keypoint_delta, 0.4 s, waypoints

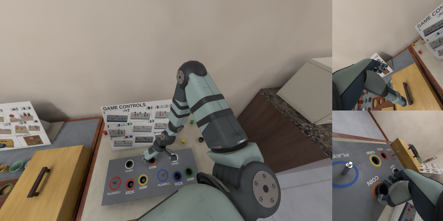R -78 640 193, 0 100 0, -94 0 -34, 28, tips 13 19 104, 20 60 106, 5 59 105, -8 35 47. L -477 323 92, -1 100 0, 50 1 -87, 81, tips 13 10 103, 18 -89 104, 3 -89 105, -11 -90 102. Base. Head -30 49. Camera 1519, 0 76 65, 100 0 0

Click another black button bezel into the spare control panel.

R500503500486500496513501505t502519495i499490498m500492497r500501499 L499500501502499498503501499 B500500500
